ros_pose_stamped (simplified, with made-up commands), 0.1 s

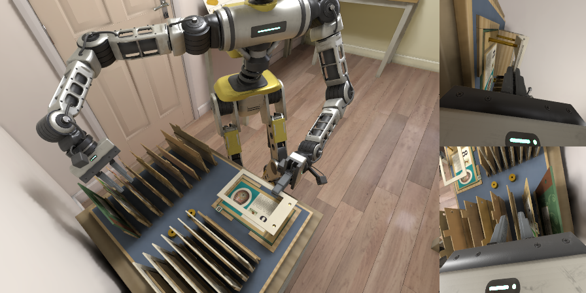R 371 -525 150, 29 41 -86, 54 -82 -21, 24. L 483 -120 70, 55 -84 2, -1 2 100, 2. Base. Camera 804 -340 642, -69 14 -71, 28 96 -7
right_pose: {position: {x: 0.3709, y: -0.5252, z: 0.1501}, orientation: {x: -0.932, y: -0.251, z: -0.202, w: 0.166}}
right_gripper: {position: 0.0244}
left_pose: {position: {x: 0.4825, y: -0.1198, z: 0.0701}, orientation: {x: 0.670, y: 0.200, z: 0.202, w: 0.686}}
left_gripper: {position: 0.0024}
base: {forward: 0.0000, left: 0.0000, turn_left: 0.000}

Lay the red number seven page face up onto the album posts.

right_pose: {position: {x: 0.3780, y: -0.5156, z: 0.1301}, orientation: {x: -0.932, y: -0.251, z: -0.202, w: 0.166}}
left_pose: {position: {x: 0.4833, y: -0.1204, z: 0.0632}, orientation: {x: 0.674, y: 0.200, z: 0.203, w: 0.681}}
left_gripper: {position: 0.0000}
base: {forward: 0.0000, left: -0.0001, turn_left: 0.000}
